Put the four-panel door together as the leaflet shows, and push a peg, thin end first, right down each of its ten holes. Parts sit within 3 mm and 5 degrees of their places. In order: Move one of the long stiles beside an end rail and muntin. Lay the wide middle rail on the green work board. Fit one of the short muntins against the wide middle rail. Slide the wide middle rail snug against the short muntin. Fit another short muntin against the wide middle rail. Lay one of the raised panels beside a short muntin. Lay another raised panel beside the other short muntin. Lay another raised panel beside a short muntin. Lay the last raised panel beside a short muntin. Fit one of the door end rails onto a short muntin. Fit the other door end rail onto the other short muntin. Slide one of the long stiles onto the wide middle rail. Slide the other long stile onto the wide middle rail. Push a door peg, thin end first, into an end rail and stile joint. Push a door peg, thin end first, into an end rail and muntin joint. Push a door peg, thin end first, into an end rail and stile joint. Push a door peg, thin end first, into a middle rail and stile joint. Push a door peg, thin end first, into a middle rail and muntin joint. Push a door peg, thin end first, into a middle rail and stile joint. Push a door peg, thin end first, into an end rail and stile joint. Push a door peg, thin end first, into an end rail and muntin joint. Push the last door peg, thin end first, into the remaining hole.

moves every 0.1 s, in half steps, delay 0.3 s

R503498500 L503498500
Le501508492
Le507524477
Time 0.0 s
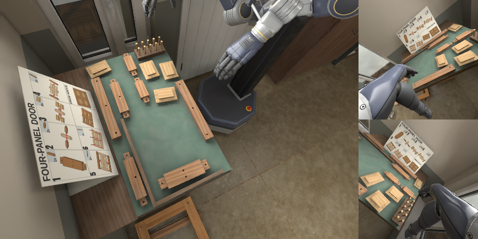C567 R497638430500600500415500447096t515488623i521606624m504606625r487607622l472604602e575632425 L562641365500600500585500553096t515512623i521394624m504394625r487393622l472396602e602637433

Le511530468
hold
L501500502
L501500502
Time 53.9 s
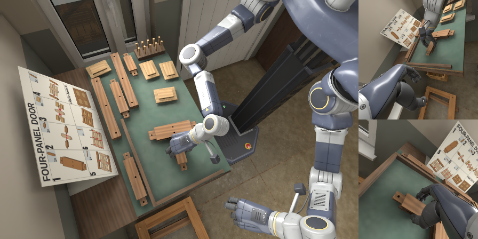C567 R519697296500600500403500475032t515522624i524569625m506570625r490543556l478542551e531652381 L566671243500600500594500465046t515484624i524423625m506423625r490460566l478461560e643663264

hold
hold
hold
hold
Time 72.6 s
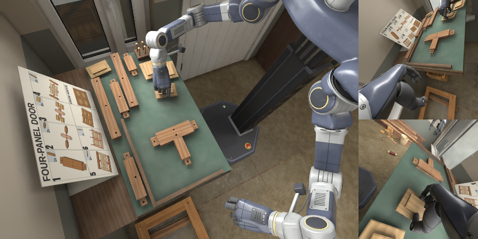C567 R503699371500600500522500402023t516521606i517573607m507545563r490542556l478542551e540662455 L566671244500600500594500465046t515484624i524423625m506423625r490460566l478461560e643663264

Rt500501500i500498500r500501500
Rt500499500i500501500r500499500
Rt499497500i499502500r500499500
R501500502t498496500i499504500
Rt498496501
Rt500497501i500503501
Ri500502500
R501496502i500501500
R500482503t501498500
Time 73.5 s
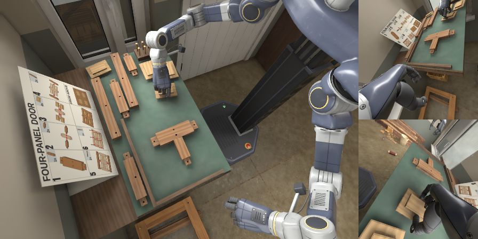C567 R503699371500600500522500402028t515517607i516577607m507545563r490542556l478542551e540662455 L566671244500600500594500465046t515484624i524423625m506423625r490460566l478461560e642663264

R500468503m500499502r500500502l500499501
R501466502t501500500m500499506r500500504l500498503
R501470502t500501500r500499503l501498506
R501482502m499500506r500499506l500499504
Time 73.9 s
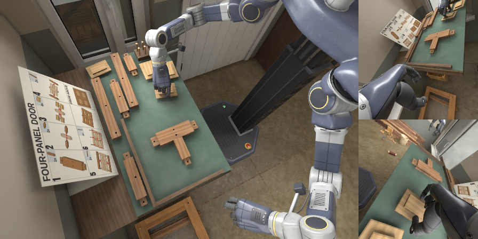C567 R503696371500600500522500402032t516515607i516578607m507545563r490542556l478542551e540662455 L566671244500600500594500465046t515484624i524423625m506423625r490460566l478461560e642663264

Rm499500506l500500502
Rr500499504l500500502
Rr500500502
Ri500500501r500500502
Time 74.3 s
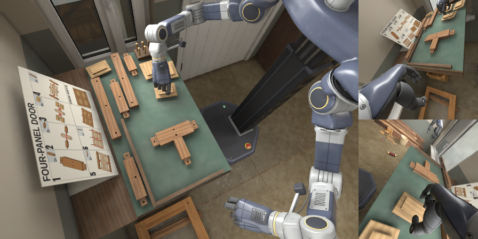C567 R503691371500600500522500402030t516516607i516578607m507544569r490541561l478540556e538659455 L566671244500600500594500465046t515484624i524423625m506423625r490460566l478461560e643663264

Rt501498505i500504507m500500506
Rt503490513i502513515m499503524
Rt500481515i504521515m499525543
Rt498478510i504519509m500557543l501500501
Rt500483503i506512502m501558525
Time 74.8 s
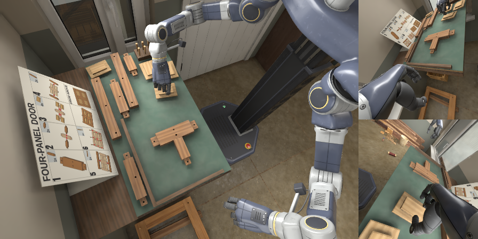C567 R503691371500600500522500402030t516516607i516579608m506544574r490540565l478540558e538659455 L566671244500600500594500465046t515484624i524423625m506423625r490460566l478461560e643663264

Rt500492501m501534506
Rt499496499m501514499l500499501
Ri501501500
hold
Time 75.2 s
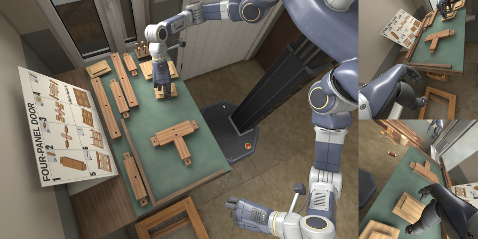C567 R503691371500600500522500402091t516492624i521604625m505593626r490540566l479540559e538659455 L566671244500600500594500465046t515484624i524423625m506423625r490460566l478461560e643663264

hold
hold
hold
hold
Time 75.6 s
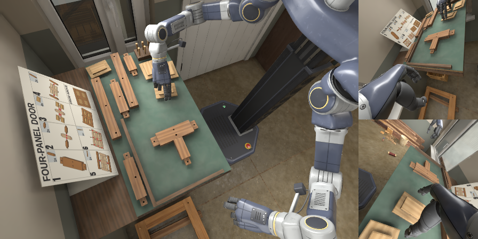C567 R503691371500600500522500402096t515488623i524605625m506606625r490540566l479539560e538659455 L566671244500600500594500465046t515484624i524423625m506423625r490460566l478461560e643663264

hold
R484484515500498500500t500502501i500499500m500497500
R464472531500496500500
R443472548500492500500m500498500
R429476562500488500500e473460504
R421484568500488500500e470456501
R418492568500488500500e470460491
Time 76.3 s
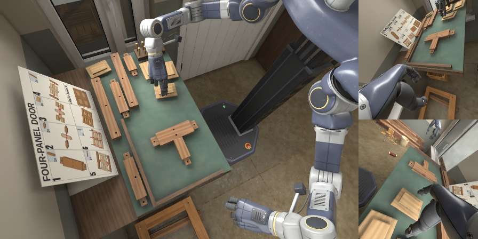C567 R497688376500600500524500403096t515489623i523600626m506604625r490540566l479539560e537657456 L566671244500600500594500465046t515484624i524423625m506423625r490460566l478461560e643663264

R418498568500488500500e467462481
R421502568501488502500e464460475
R424508565501488502500e464458467
R428514560501490502500e458456454
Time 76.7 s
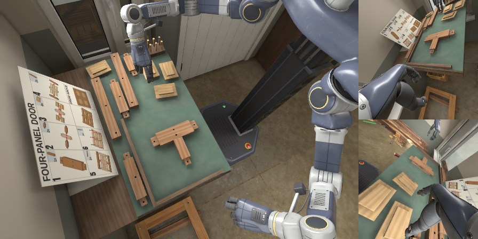C567 R479685390500600499533499406096t515490624i523599626m506604625r490540566l479539560e530648456 L566671244500600500594500465046t515484624i524423625m506423625r490460566l478461560e642663264

R443518548501492502500
R464520531501494502500
R482514517
R495506507
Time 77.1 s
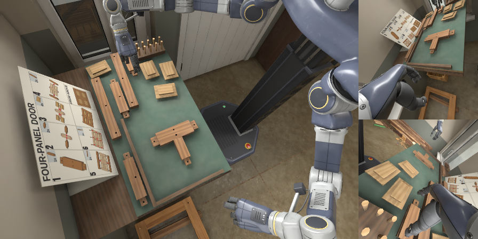C567 R462687404500600499541499409096t515490624i523599626m506604625r490540566l479539560e522639448 L566671244500600500594500465046t515484624i524423625m506423625r490460566l478461560e643663264

hold
hold
hold
hold
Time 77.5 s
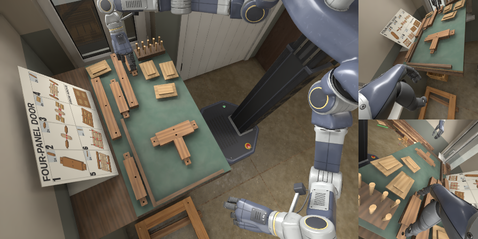C567 R459690407500600499543499410096t515490624i523599626m506604625r490540566l479539560e518636442 L566671244500600500594500465046t515484624i524423625m506423625r490460566l478461560e643663264

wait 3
R503510500
R503520500
R502522499
R503518500
R503510500
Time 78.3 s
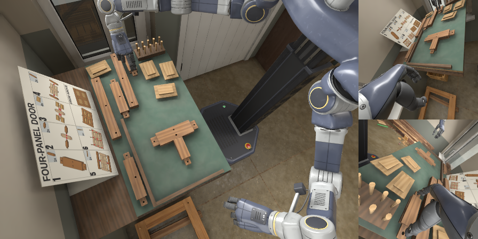C567 R459691407500600500543500410096t515490624i523599626m506604625r490540566l479539560e518636442 L566671244500600500594500465046t515484624i524423625m506423625r490460566l478461560e643663264

hold
Ri501505498
Ri501506498
Rt500507501i501502499m500495501
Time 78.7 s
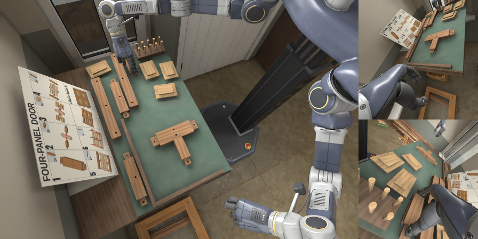C567 R459695407500600499543499410096t515490624i523599626m506604625r490540566l479539560e518638441 L566671244500600500594500465046t515484624i524423625m506423625r490460566l478461560e643663264

Rt500508501i500499499m500494500
Ri500499499
Rt500501500i500501499m500494500
R502502503i500506498m500494500
Rm500494501
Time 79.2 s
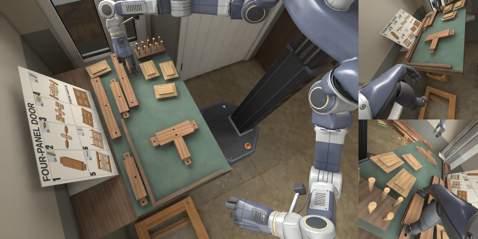C567 R459695407500600499543499410090t515494624i524598627m506601625r490540566l479539560e518638440 L566671244500600500594500465046t515484624i524423625m506423625r490460566l478461560e643663264

Rm500494501
Rm500494501
hold
Rt500506501i500503499m500498500
Rt500511502i500501500m500496500r500500498l500500498
Rt500512502i501500500r500500497l501500497
R501500502i500499500m500494500
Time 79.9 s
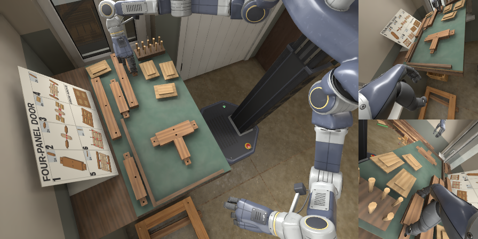C567 R459695407500600499543499410089t515493624i523600626m506596625r490540566l479539560e518638441 L566671244500600500594500465046t515484624i524423625m506423625r490460566l478461560e643663264

R503480500t499509501r500500497l501501497
R508460494m500493501r500500497
R526454469l500500498
R545462441t500508501r500500497l500500498e516514530
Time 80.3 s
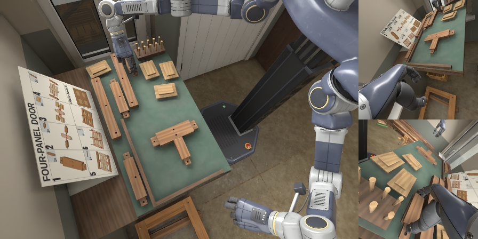C567 R459694407500600499543499410086t516497625i524599626m506597625r490540563l479539557e518638441 L566671244500600500594500465046t515484624i524423625m506423625r490460566l478461560e643663264

R556472422e515518522
R561480416m500492500r500501497l500501498e512524508
R563488412e509526498
R563494412e505524491
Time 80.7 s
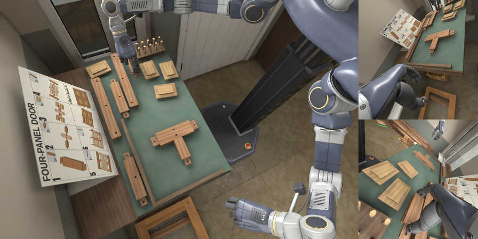C567 R465686398500600500543500410086t515497625i523599626m506598625r491540560l479540554e521639446 L566671244500600500594500465046t515484624i524423625m506423625r490460566l478461560e643663264

R563498412r499501498l500501499e503522485
R563498412e500518477
R563500412e497516474
R564506413e496516470
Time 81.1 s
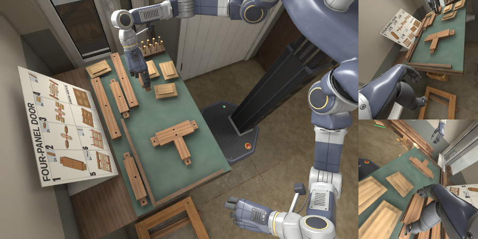C567 R479684378500600500543501410086t516497625i523599626m506597625r491541558l479541552e523644447 L566671244500600500594500465046t515484624i524423625m506423625r490460566l478461560e643663264

R562512415500502500500r500501499l500501499e494516464
R559516417e494516461
R554524426e497518461
R544532439e501518466
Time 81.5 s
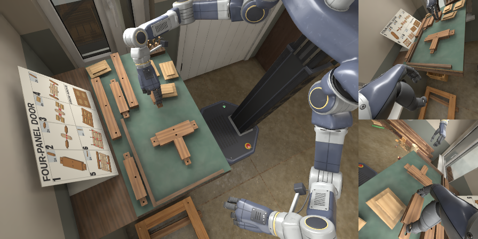C567 R492685358500600500542500409086t516497625i523599626m506597625r490542556l478541551e522648441 L566671244500600500594500465046t515484624i524423625m506423625r490460566l478461560e643663264

R525536467e505518481
R509534493e508516494
R501520502
R500506503
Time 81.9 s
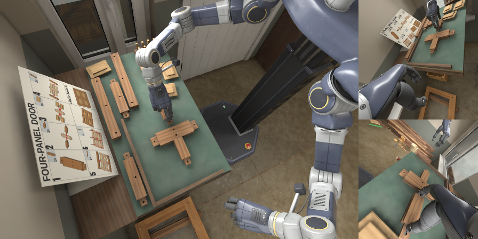C567 R502690343500600501542501409086t516497625i523599626m506597625r490543555l478542551e522651433 L566671243500600500594500465046t515484624i524423625m506423625r490460566l478461560e643663264

Rm500494500r500501500
R500504503500500500500
hold
hold
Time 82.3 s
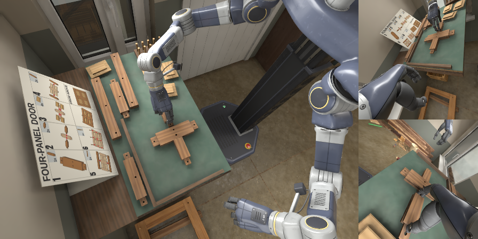C567 R503694342500600500542500409086t516497625i523599626m506597625r490543555l478542551e523654432 L566671244500600500594500465046t515484624i524423625m506423625r490460566l478461560e643663264

R501498502500500500500
hold
Rt499507501i500499501m500492501
hold
Rt499506501m500493501
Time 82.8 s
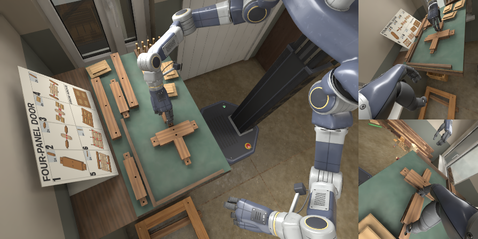C567 R503695342500600499542499409086t516497625i523599626m507598625r490543556l478542551e523654433 L566671244500600500594500465046t515484624i524423625m506423625r490460566l478461560e643663264

Rt500503501i500499500m500498500
Rt501500500i500502499m500501499
Rt500499500i500503499m500503499
Rt500498500i500505499m500504500
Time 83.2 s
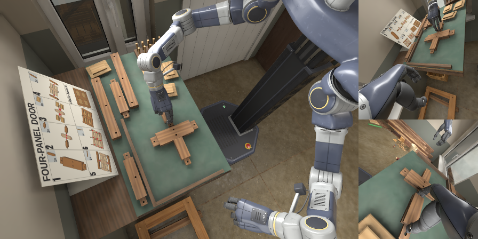C567 R503694342500600499542499409087t515495625i523598627m507597625r490543556l478542551e523654433 L566671243500600500594500465046t515484624i524423625m506423625r490460566l478461560e643663264

Rt500497500m500505500
Ri500504499m500503500
R501500502t500498499i500502499m500503500r500498504l500498503
Rr500499503l500499503
R502496503495500497500r500497504l501498505
